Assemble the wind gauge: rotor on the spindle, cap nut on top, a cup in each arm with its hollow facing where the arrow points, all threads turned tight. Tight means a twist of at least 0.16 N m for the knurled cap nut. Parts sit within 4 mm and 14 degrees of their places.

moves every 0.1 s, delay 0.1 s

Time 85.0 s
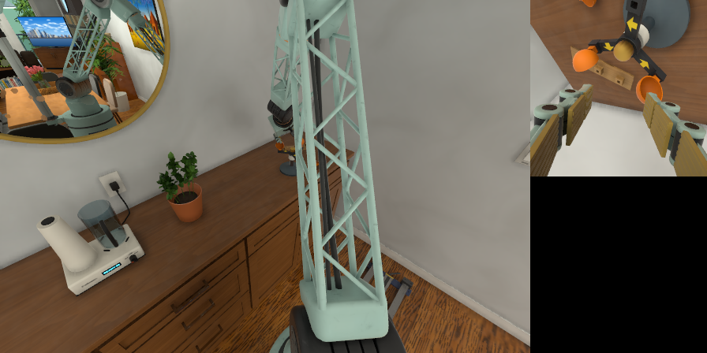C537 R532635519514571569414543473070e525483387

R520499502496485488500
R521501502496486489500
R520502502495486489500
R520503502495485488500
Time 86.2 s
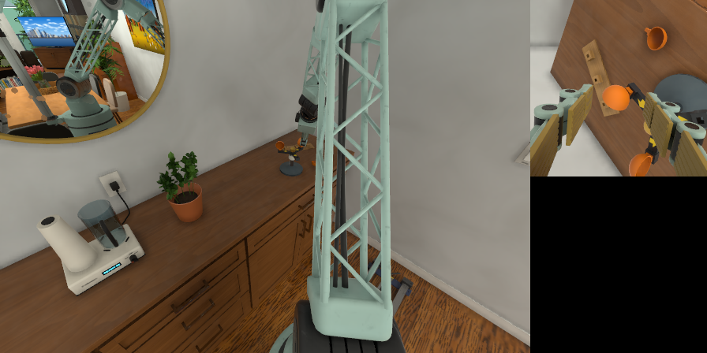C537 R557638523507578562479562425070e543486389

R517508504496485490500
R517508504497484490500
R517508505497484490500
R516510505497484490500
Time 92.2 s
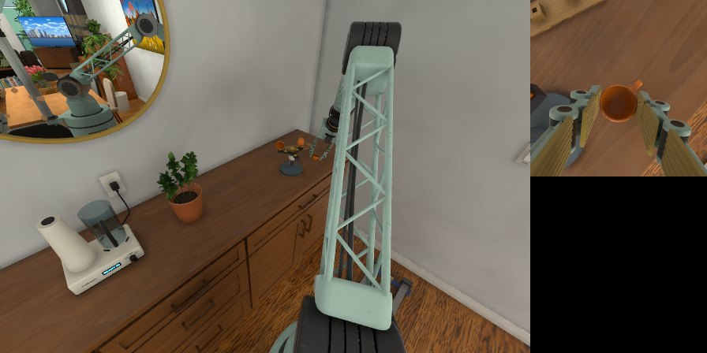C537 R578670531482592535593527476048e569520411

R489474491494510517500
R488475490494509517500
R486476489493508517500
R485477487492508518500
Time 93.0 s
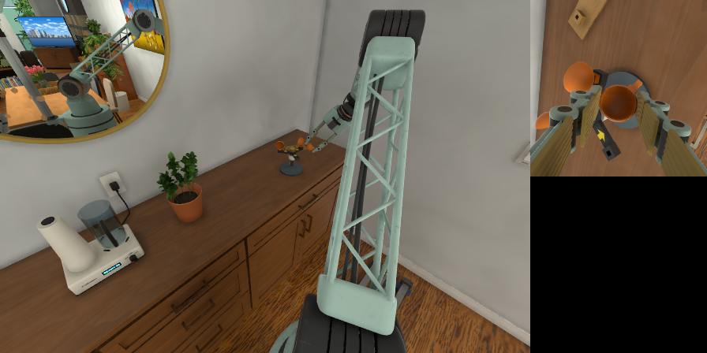C537 R567649522451583528563555446048e576514406

R481487484490505518500
R480489483490505518500
R480491483489504518500
R481495483489503518500
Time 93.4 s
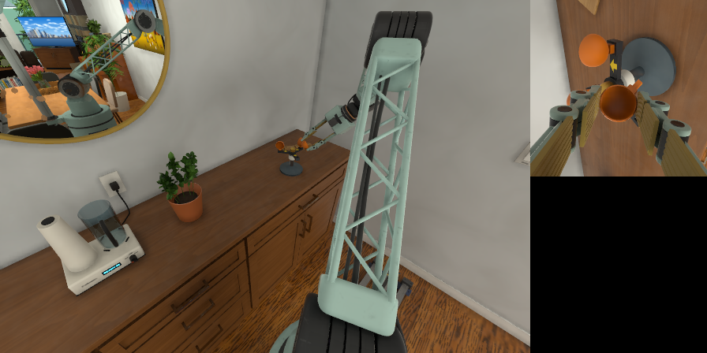C537 R560643515435573522544560433048e580515405

R482499484489503517500
R485503486490502516500
R488505489491502514500
R493506494494501510500
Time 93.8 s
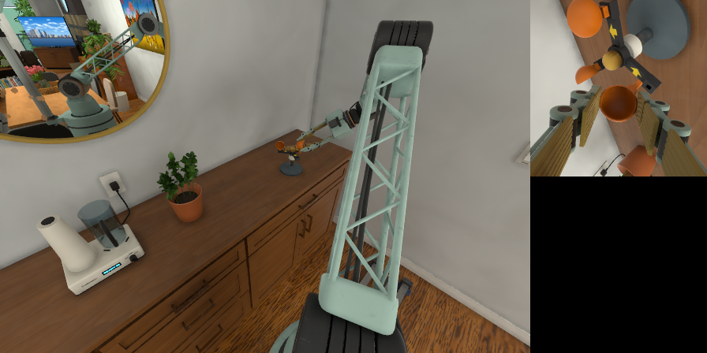C537 R552642509422560516528557422048e584520407

R496505497496500506500
R498504499498500503500
hold
hold
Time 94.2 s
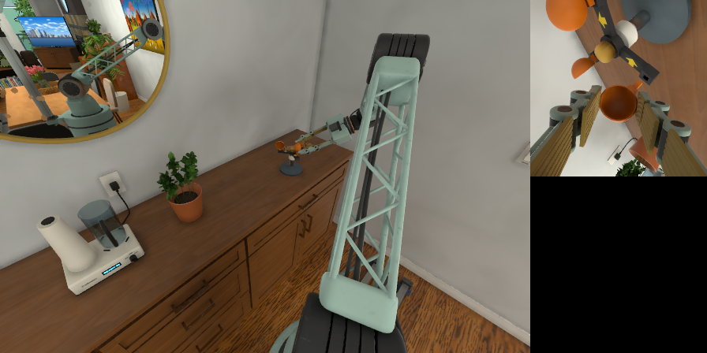C537 R550644507416553513521554418048e586526409

hold
R500502499
R501504499
R502507499
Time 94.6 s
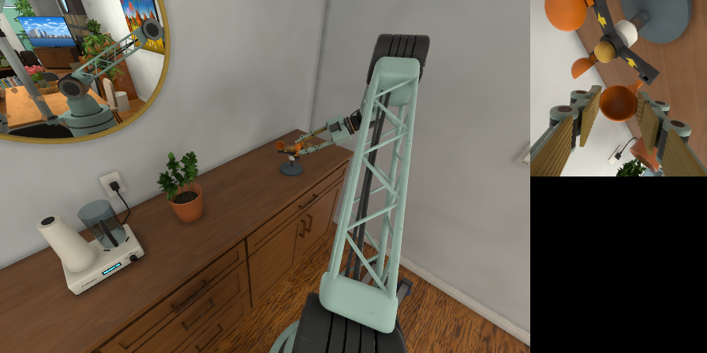C537 R550644507416553514521554418048e586526409

R502509499
R501510498
R500510498501501500500
R501509498503501501500
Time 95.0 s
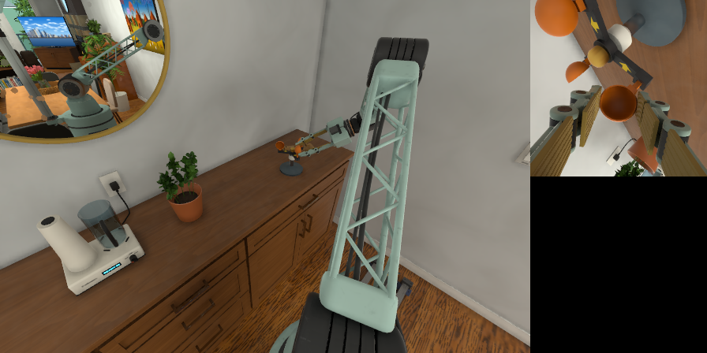C537 R551647506416553513521554418048e587528410

R501509498504500501500
R502507499503500501500
R501505499502500501500
hold
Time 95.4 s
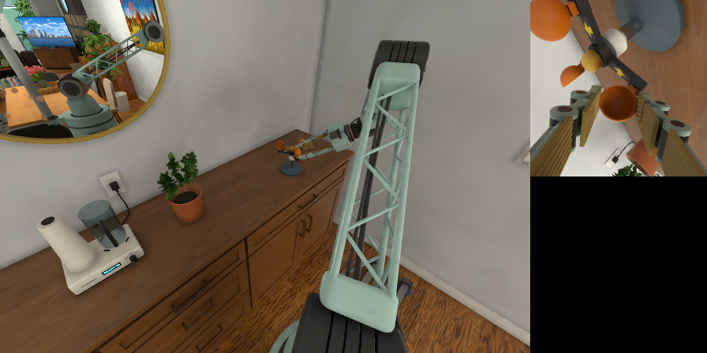C537 R551651506415551516519558421048e588530410

hold
hold
R500500500500499500522
hold
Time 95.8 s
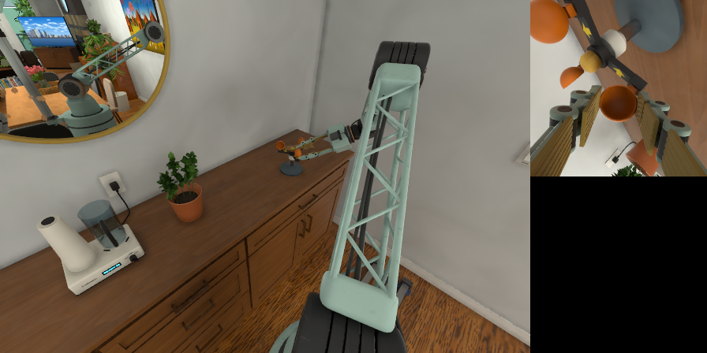C537 R551652505415550517519559421048e589530410

hold
hold
hold
hold
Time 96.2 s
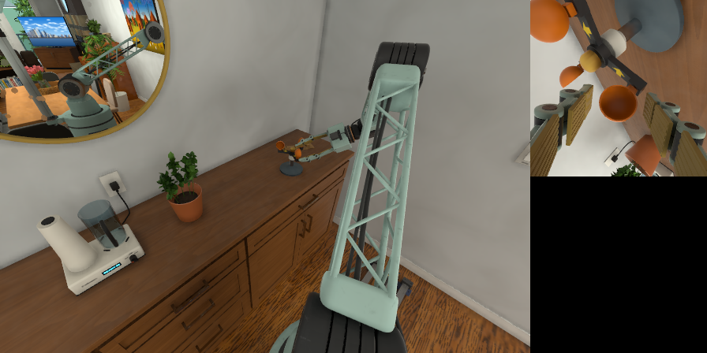C537 R551652505415550516519559422070e589531411

R500498500
R502495500
R505489499
R510481498
R513472497
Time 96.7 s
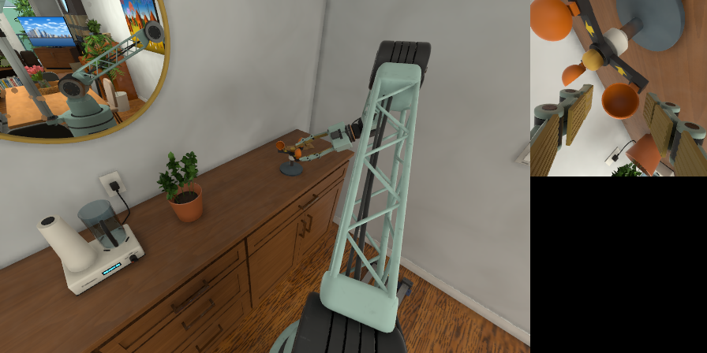C537 R552650505415550516519559422070e589529410

R516465497
R518461496500500500500
R520459496
R520460496
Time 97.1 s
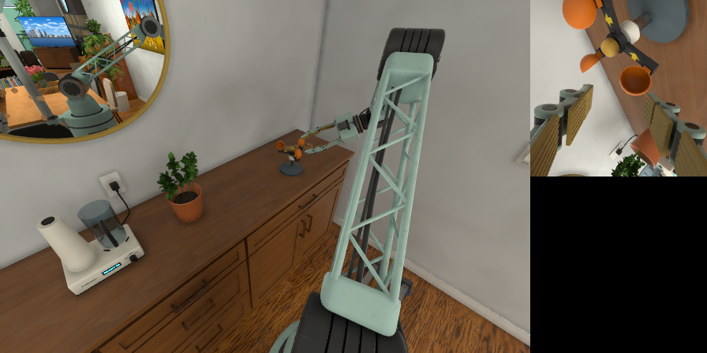C537 R559636504415550517519559422070e591522404

R518464497
R513472497
R509480498
R505489499
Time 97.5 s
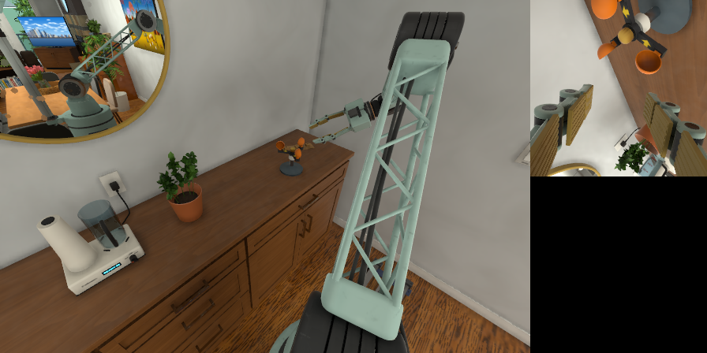C537 R566621503416551517519559422070e593515399

hold
hold
hold
hold
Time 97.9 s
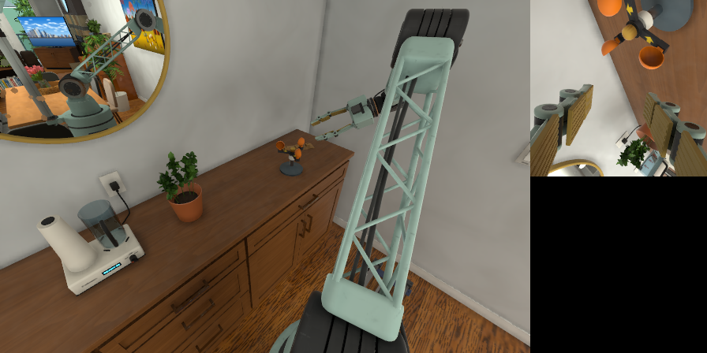C537 R567618502415550517519559422070e593514398

hold
hold
hold
hold
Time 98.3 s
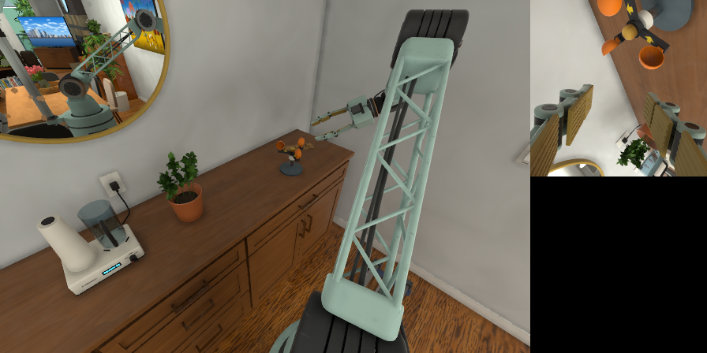C537 R567618502415550517519559422070e594514398

hold
hold
hold
hold
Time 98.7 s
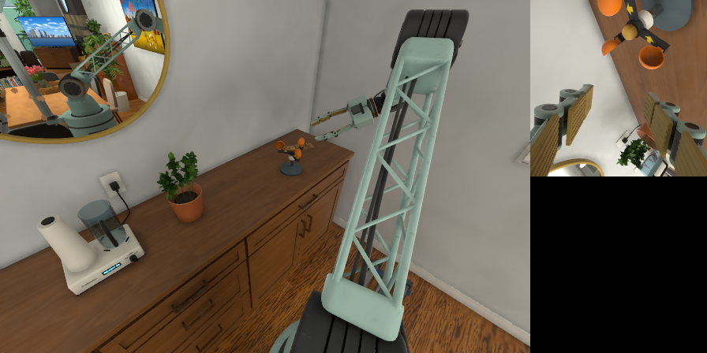C537 R567618502415550517519559422070e594514398

done
